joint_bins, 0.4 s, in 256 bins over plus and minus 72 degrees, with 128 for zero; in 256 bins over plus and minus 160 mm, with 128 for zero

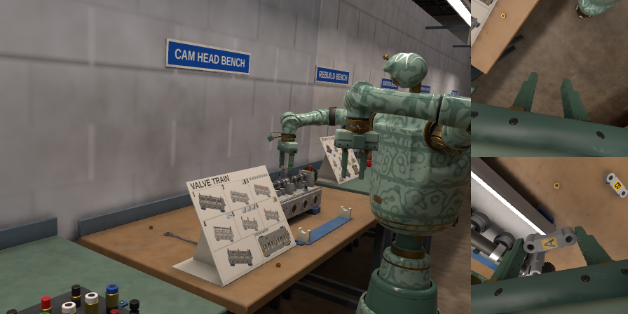R joints 92 80 -92 112 -125 102 -12, 396 -414 185, 0 0 -100, 22 -98 0, 73. L joints 128 66 -112 106 -114 115 -105, 433 362 317, 0 0 -100, -97 26 0, 36. Torso joints 369. Base. Camera 943 1446 534, -16 -97 -16, -99 15 6

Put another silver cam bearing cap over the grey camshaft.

127 102 140 121 122 143 214 146 128 128 128 128 128 128 128 83 128 128 128 128
